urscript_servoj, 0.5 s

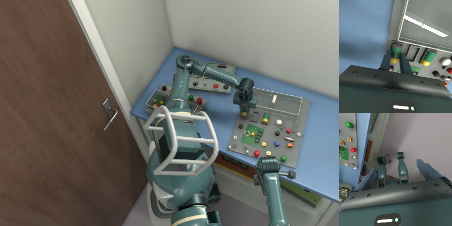R joints 116 38 -87 119 -62 97 -97, 334 -113 1103, 0 0 -100, 0 -100 0, 110. L joints 96 76 -105 112 -92 81 -85, 394 368 900, 0 0 -100, 86 -51 0, 24. Torso joints 377. Base. Camera 93 -585 2477, -4 55 -84, 98 -15 -15
servoj([2.0290, 0.6688, -1.5125, 2.0717, -1.0873, 1.6885, -1.6966]) # right
rq_move(0) # right
servoj([1.6792, 1.3317, -1.8387, 1.9581, -1.6085, 1.4090, -1.4814]) # left
rq_move(200) # left
set_torso([0.377])
set_base([0.000, 0.000, 0.0000])

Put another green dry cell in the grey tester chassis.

servoj([2.0298, 0.6683, -1.5121, 2.0725, -1.0869, 1.6884, -1.6952]) # right
servoj([1.7476, 1.4588, -1.7586, 1.9683, -1.5587, 1.5491, -1.5909]) # left
rq_move(255) # left
set_base([0.000, 0.000, -0.0001])
